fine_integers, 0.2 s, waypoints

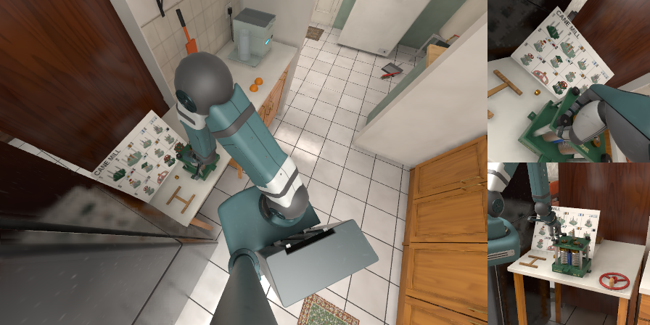R 416 255 184, 6 -4 -100, 77 64 2, 12, tips 16 28 125, 15 65 125, 7 45 69. Base. Camera -2 151 929, 41 -15 -90, -35 -94 0
41576,25491,18392,13091,27742,-186,1206,1581,2786,12455,1506,6522,12528,655,4461,6949,0,0,0

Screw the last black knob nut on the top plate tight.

41576,25523,18399,13100,27729,-171,1829,1641,2334,12454,1558,6970,12525,653,4456,6868,-3,1,-2
